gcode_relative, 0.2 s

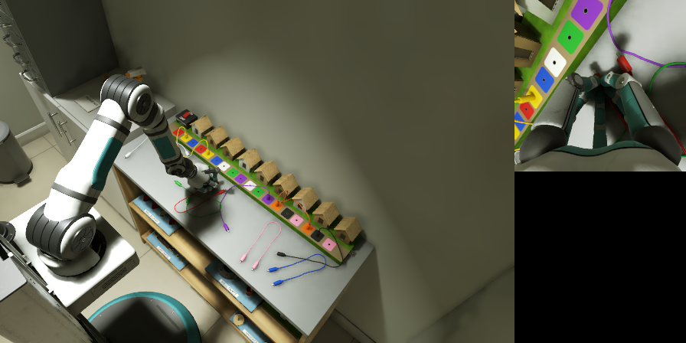R 620 95 27, 55 -15 -82, -79 23 -57, 11, tips 0 -13 147, 13 -4 147, 9 11 147, -9 11 148, -13 -4 147. Base. Camera 17 -603 1203, 51 39 -77, 66 -75 6

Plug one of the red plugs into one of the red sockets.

G91 G1 X-5.3 Y2.6 Z30.7 A0.2 B-1.3 C0.5 S8.0
M100 (middle) -0.4 0.1 -0.9
